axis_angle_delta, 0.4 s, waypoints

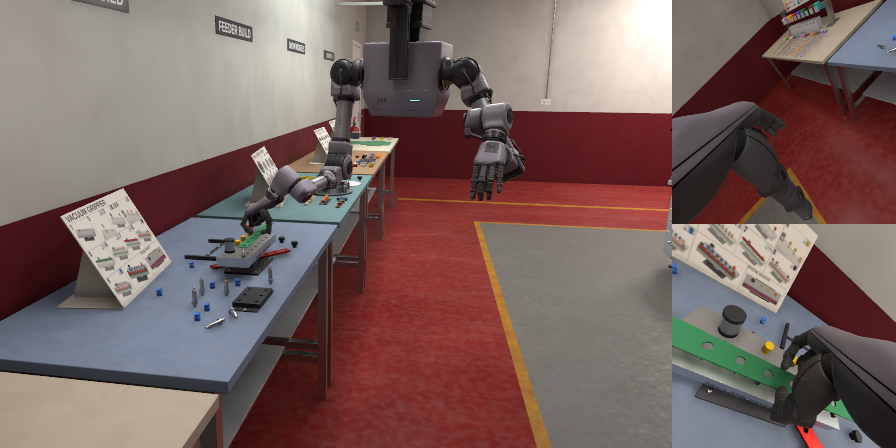R 453 -369 116, 0 0 -100, 10 -100 0, 14, tips 15 26 108, 23 65 109, 5 44 65, -12 42 58, -27 39 53. L 498 375 335, 0 0 -100, -100 0 0, 96, tips 15 12 123, 26 -105 124, 5 -106 125, -16 -106 122, -40 -102 103. Base. Camera 2029 629 615, -89 -40 -24, -41 91 1

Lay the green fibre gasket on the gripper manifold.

right position: 0.0 0.0 -0.4; rotation: 0.11 -0.97 0.24 0.1; gripper: 0.0; thumb: 0.0 0.4 -0.1; index: 0.0 -0.4 -0.1; middle: 0.0 0.0 0.0; ring: 0.0 0.0 0.0; little: 0.0 0.0 0.0
left position: 0.0 0.0 0.0; index: 0.0 0.0 0.0; middle: 0.0 0.0 0.0
base: 0.0 0.0 0.0
